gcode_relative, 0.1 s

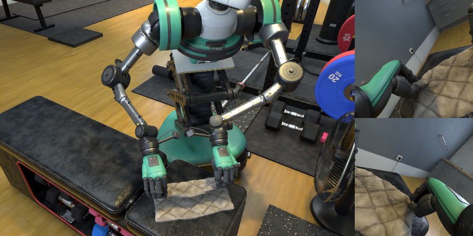R 605 -313 526, 38 6 -92, 92 -2 38, 0, tips 16 30 124, 21 46 124, 3 45 125, -12 47 122, -28 49 109. L 609 -115 525, 37 -8 -93, -93 2 -37, 0, tips 15 -32 124, 21 -46 124, 5 -44 124, -13 -46 122, -28 -49 109. Camera 1169 -402 1268, -78 19 -59, 23 97 1

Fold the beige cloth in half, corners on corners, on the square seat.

T1 G91 G1 X5.7 Y-0.4 Z-5.6 A-0.2 B-1.5 C0.1 S0.0
T2 G91 G1 X5.8 Y0.2 Z-5.7 A-0.1 B-1.2 C0.0 S0.0
